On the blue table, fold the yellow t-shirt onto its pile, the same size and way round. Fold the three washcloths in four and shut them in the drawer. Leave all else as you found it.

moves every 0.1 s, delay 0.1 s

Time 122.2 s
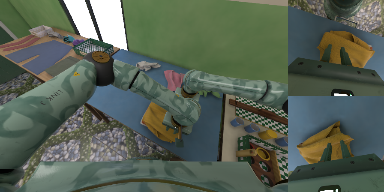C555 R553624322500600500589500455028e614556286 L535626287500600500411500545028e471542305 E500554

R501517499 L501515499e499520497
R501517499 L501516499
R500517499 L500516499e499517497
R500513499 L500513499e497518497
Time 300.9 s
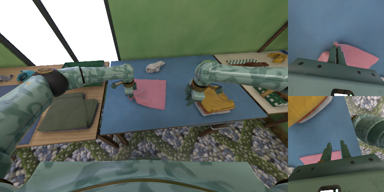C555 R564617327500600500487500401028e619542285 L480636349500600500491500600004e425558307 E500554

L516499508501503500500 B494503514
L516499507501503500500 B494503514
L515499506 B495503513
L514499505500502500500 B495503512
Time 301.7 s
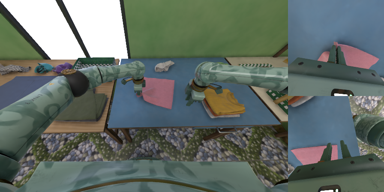C555 R564617327500600500487500401028e619542285 L493635354500600499499501600004e442560308 E500554

L510499503500502500500 B497502509
L508499503 B497502508
L507500503500501500500 B497501507
L508500502 B498501506
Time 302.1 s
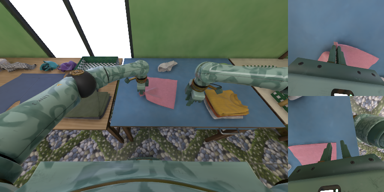C555 R564617327500600500487500401028e619542285 L498635356499600500502500600004e448560308 E500554

L507499502501501500500 B498501505
L505499502 B498501504
L503499501500501500500 B498501504
L503499500
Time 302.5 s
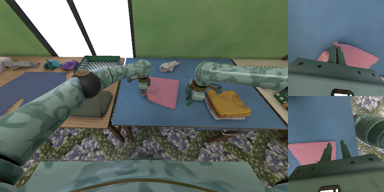C555 R564617327500600500487500401028e619542285 L500635357500600500503500600004e452560307 E500554

B500501502
L501500501
hold
hold
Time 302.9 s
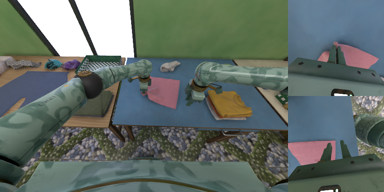C555 R564617327500600500487500401028e619542285 L501635357499600500504500600004e454560307 E500554

hold
hold
hold
L495501494
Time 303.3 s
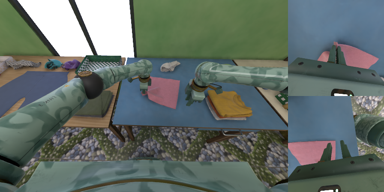C555 R564617327500600500487500401028e619542285 L501635357499600500504500600004e454560307 E500554

L491502487500499500500
L485504480500498500500
L481505475500497500500
L480505472499497499500
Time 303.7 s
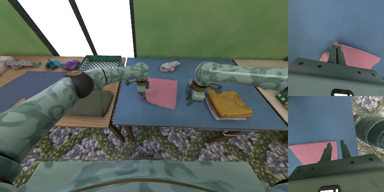C555 R564617327500600500487500401028e619542285 L497637351499600501502499600004e444561308 E500554

L480504471
L479504471499499500500
L479503472499498500500
L479503472
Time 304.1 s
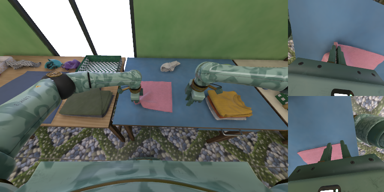C555 R564617327500600500487500401028e619542285 L488639339500600501500499600004e428561307 E500554

L479502472
L479502472499499501500
L479502472
L479502472
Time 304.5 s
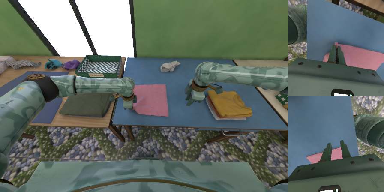C555 R564617327500600500487500401028e619542285 L478640327500600501498499600004e415561304 E500554

L479501473500499500500
L484500480e483496493
L490500487
L496500494
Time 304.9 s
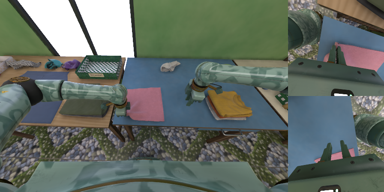C555 R564617327500600500487500401028e619542285 L471640317500600501498499600004e405560300 E500554

hold
hold
R492500499500499500500
R482501498500498500508
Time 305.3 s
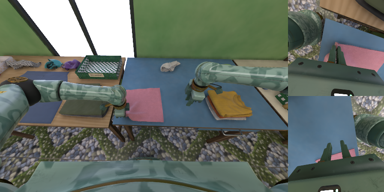C555 R563617327500600500487500401028e619542285 L470640317500600501497499600004e404560299 E500554

R472503497500497500500 L500500500
R465506497500496500500 L500501500
R462509497500496500500 L500502499
R463512497500497500500 L500502499500500500500
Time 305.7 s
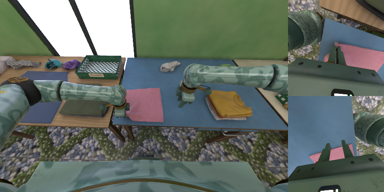C555 R550619326500600500492500400036e612543291 L470641317500600501497499600004e404560299 E500554

R465516497501497500500 L500502499500501500500
R467520497501498500506 L500502499
R471524498 L500503499500502500500
R474528498 L499504499
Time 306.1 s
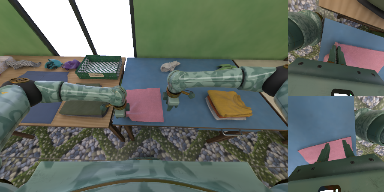C555 R535627325501600500496500400042e600549299 L470642316500600501499499600004e405560299 E500554

R479532498 L499505500500502500500
R484533499 L500504500500503500500
R490526499 L500503500
R495516499 L500502500500501500500
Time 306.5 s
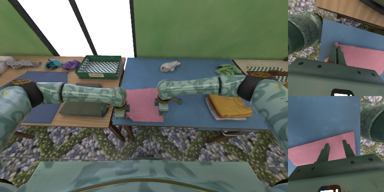C555 R526641325501600500495500400042e590558302 L470644316500600500503500600004e405562299 E500554

R499507499
R500502500
hold
hold
hold
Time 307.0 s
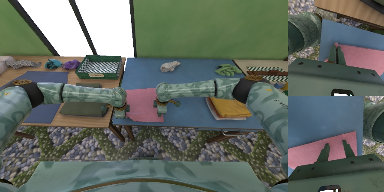C555 R525644325500600500495500400042e588561302 L470644317500600500504500600004e405562299 E500554

hold
R500500500
R500502500
R500503499
R500504499
R500505499
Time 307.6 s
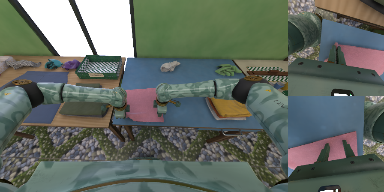C555 R525645325500600500495500400042e588561302 L470644317500600500504500600004e405562299 E500554

R500505499
R500506498 L500501499
R500506496 L500501498
R499505493 L499500496
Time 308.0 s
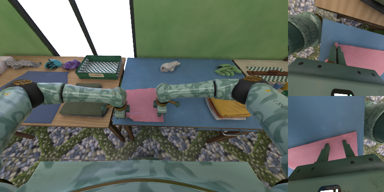C555 R525645325500600501495501400042e588562302 L470644316500600501504499600004e405562299 E500554

R499504489 L498500495
R499504487 L498500494
R499504486 L498500493
R498504485 L498500492
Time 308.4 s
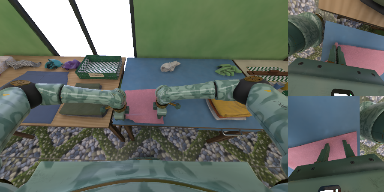C555 R525645321500600501495501400042e589562302 L469644314500600501504499600004e404562298 E500554

R498504484 L498500492
R498504484 L498500492
R499504485 L498500492
R499504486 L498500493
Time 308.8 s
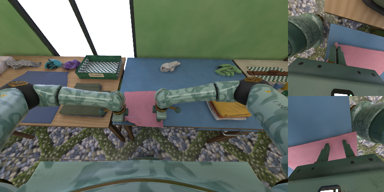C555 R524645316500600501495501400042e589562301 L468644311500600501504499600004e403562297 E500554

R499504487 L499500494
R499504489 L499500495
R500504491 L499500496
R500504493 L499501497
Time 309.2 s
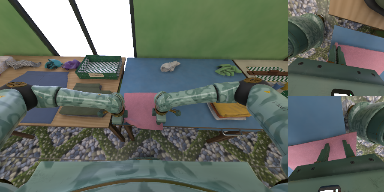C555 R523645312500600501495501400042e589563301 L468644308500600501504499600004e401562297 E500554

hold
L500500499
hold
R501504497
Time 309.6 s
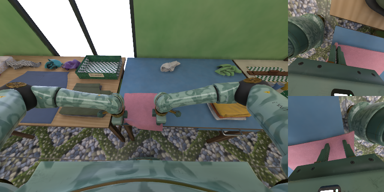C555 R523645311500600501495501400042e589563301 L468644308500600500504500600004e401563297 E500554

hold
hold
hold
R501500497498499500500 L500499498499501500515
R501496497 L500497495499501500528
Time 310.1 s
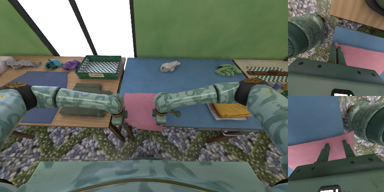C555 R523645311500600501496501400042e589563301 L468644308500600500504500600004e401562297 E500554

R500493499498500500500 L499497492
R500491500 L499497490500500500510
R500489502 L500495490
R501487504 L500492492
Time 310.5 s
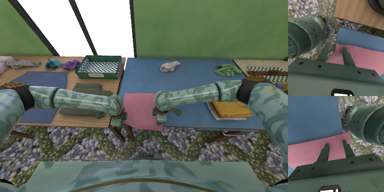C555 R523642311500600499496499400042e590561301 L467643304500600500505500600042e400562296 E500554

R501486506 L500486497
R501487508 L500482502
R501489511 L500485510
R501491514 L499489518
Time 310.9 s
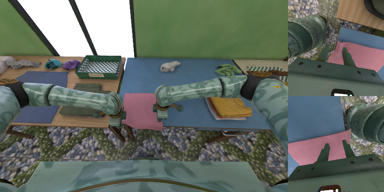C555 R523636314500600499496499400042e591557302 L467637304500600500505500600042e399559297 E500554

R502491521 L499488529
R503490527 L500487537
R503492531 L500490541
R503495533 L500494543
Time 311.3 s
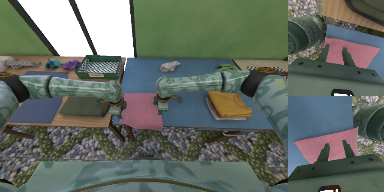C555 R525632324500600498496498400042e590554303 L467632317500600499505501600042e400555299 E500554

R503499534 L499498544
R503503534501500501500 L499502543
R503506534 L499506542
R504509535501500500500 L500508542
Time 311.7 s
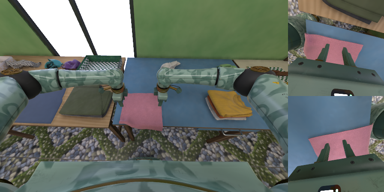C555 R526632339499600498496498400042e586555305 L467632337500600499505501600042e406554302 E500554

R503513536 L499511542
R503514535 L499513539
R502512526 L499512528
R502508515 L500508517
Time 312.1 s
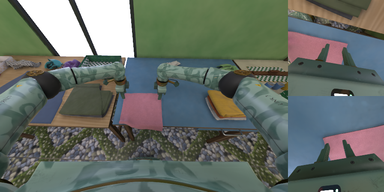C555 R528637354500600498496498400042e577559306 L467637354500600498505502600042e417558305 E500554

R501504506 L500504508
hold
hold
L500500499501500500500
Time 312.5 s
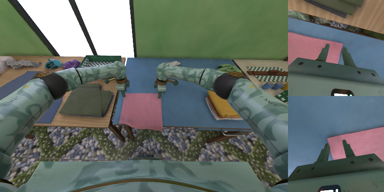C555 R528639356500600498496498400042e574561306 L467638357500600499505501600042e422560306 E500554

L500500499
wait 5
L500499499
hold
hold
L500500494500500500506
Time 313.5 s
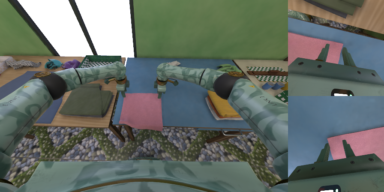C555 R528639356500600499496499400042e574561306 L467638357500600500505500600042e421560306 E500554

L500500487500500500516
L501500479
L501500474500500500510
L501501472
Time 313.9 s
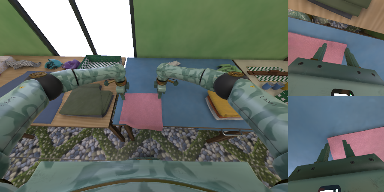C555 R528639356500600499496499400042e574561306 L467638352500600500505500600058e417560305 E500554

L501501472499500500508
L501503472e488497496
L500506473
L501509474
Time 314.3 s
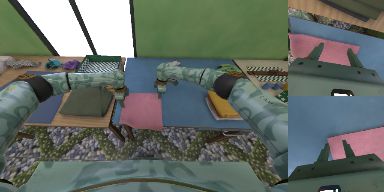C555 R528639356500600499496499400042e574561306 L467639340500600500505500600076e410559302 E500554

L500512476500500500508
L501510482
L500506489
L500502495
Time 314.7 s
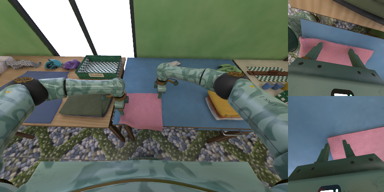C555 R528639356500600499496499400042e574561306 L468644330500600500505500600084e407561300 E500554

hold
hold
hold
L500500500
L500501500
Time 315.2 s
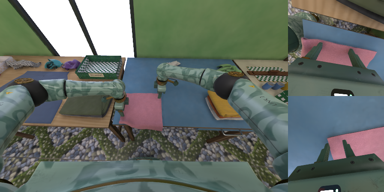C555 R528639356500600499496499400042e574561306 L467644329500600500505500600084e407562300 E500554

L500502499
hold
L500501499
L500502500
L500502501500500500490
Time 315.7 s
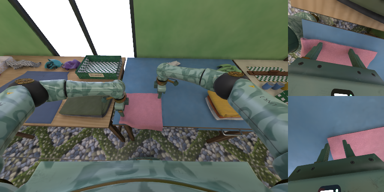C555 R528639357500600499496499400042e574561306 L467645329500600500505500600084e407562300 E500554

L500501502500500500490
L500501504500500500490
L500501506500500500490
L500501507500500500490
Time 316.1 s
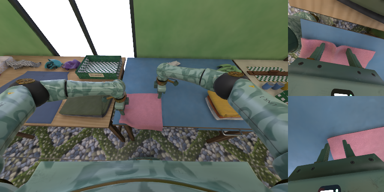C555 R528639357500600499496499400042e574561306 L468645330500600500505500600069e408562300 E500554

L500501507500500500490
L500502507500500500490
L500501507500500500490
L500501507500500500490
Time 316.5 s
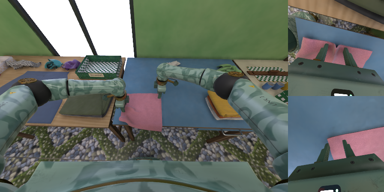C555 R528639357500600499496499400042e574561306 L468645333500600500505500600049e409562301 E500554

L500502507500500500490
L500501507500500500490
L500501507500500500490
L500501506500500500490
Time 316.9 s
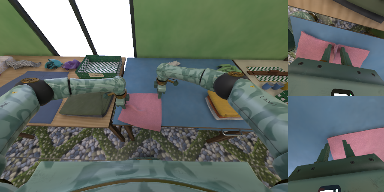C555 R528639357500600499496499400042e574561306 L468645336500600499505501600029e410562301 E500554

L500502505500500500490
L500501501500500500503
L499501497
L499502494501500501514
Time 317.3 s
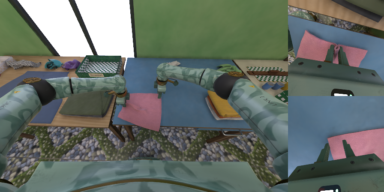C555 R528639357500600499496499400042e574561306 L468645338500600499505501600022e411563302 E500554

L499502491
L500501490500500500514
L500501491
L499502491499500500514
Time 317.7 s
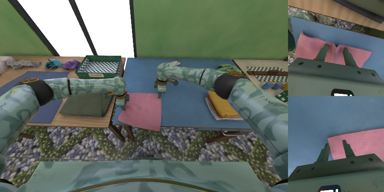C555 R528639357500600499496499400042e574561306 L468645335500600500505500600050e410562301 E500554

L499502491
L499502491500500500512
L499502491
L499502492499500500508
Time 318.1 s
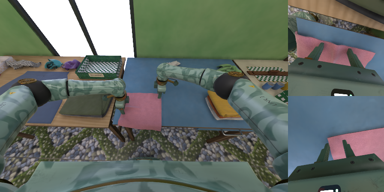C555 R528639357500600499496499400042e574561306 L468645332500600500505500600076e408562300 E500554

L499502493
L500502494
hold
hold
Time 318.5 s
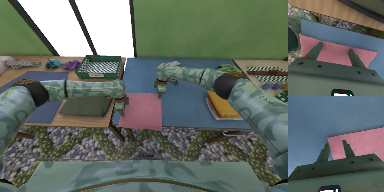C555 R528639356500600499496499400042e574561306 L468645329500600500505500600084e407562300 E500554

hold
L498493499
L498485502500500501490
L498480513500500500490
